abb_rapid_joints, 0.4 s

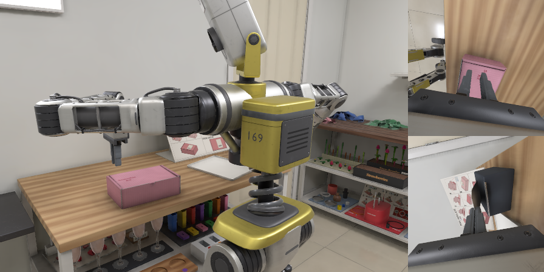R joints 67 93 -118 89 -93 -42 93, 431 -559 111, 98 -2 -17, -17 1 -98, 0. L joints 85 44 -87 102 87 -91 -40, 449 186 161, 0 0 -100, 99 -12 0, 20. Torso joints 430. Base. Camera -508 647 505, 72 -65 -24, -67 -74 1
T_ROB_R: MoveAbsJ [66.6,92.6,-118.5,89.4,-92.8,-41.8,93.5], vmax, fine, tool0;
T_ROB_R: g_MoveTo 0.1;
T_ROB_L: MoveAbsJ [85.4,44.5,-86.7,101.5,86.9,-90.7,-40.2], vmax, fine, tool0;
T_ROB_L: g_MoveTo 20.0;
Set_torso [430.2];
Set_base [0.0,0.0,0.0];

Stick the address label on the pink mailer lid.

T_ROB_R: MoveAbsJ [66.1,96.2,-115.8,99.5,-95.4,-41.0,87.9], vmax, fine, tool0;
T_ROB_R: g_MoveTo 0.0;
T_ROB_L: MoveAbsJ [85.4,44.5,-86.7,101.6,86.9,-90.7,-40.2], vmax, fine, tool0;
